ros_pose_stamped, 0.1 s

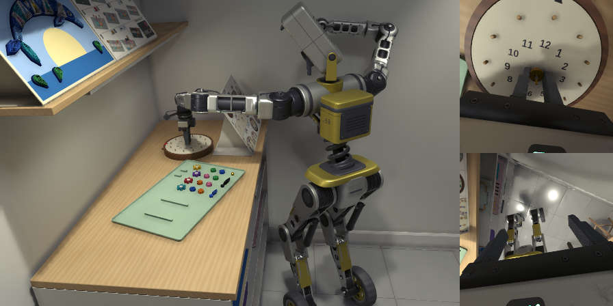R 359 -185 301, 0 0 -100, 0 -100 0, 110. L 492 467 44, 0 0 -100, 85 -52 0, 24. Base. Camera -1215 955 823, 83 -34 -44, -41 -91 -7
right_pose: {position: {x: 0.3587, y: -0.1847, z: 0.3012}, orientation: {x: -1.000, y: 0.000, z: 0.000, w: 0.000}}
right_gripper: {position: 0.1100}
left_pose: {position: {x: 0.4917, y: 0.4671, z: 0.0443}, orientation: {x: -0.872, y: -0.490, z: 0.001, w: 0.000}}
left_gripper: {position: 0.0244}
base: {forward: 0.0000, left: 0.0000, turn_left: 0.000}

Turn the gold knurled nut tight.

right_pose: {position: {x: 0.3586, y: -0.1845, z: 0.3015}, orientation: {x: -1.000, y: 0.000, z: 0.000, w: 0.000}}
left_pose: {position: {x: 0.4917, y: 0.4671, z: 0.0443}, orientation: {x: -0.962, y: -0.273, z: 0.001, w: 0.000}}
left_gripper: {position: 0.0209}
base: {forward: -0.0002, left: 0.0001, turn_left: 0.000}
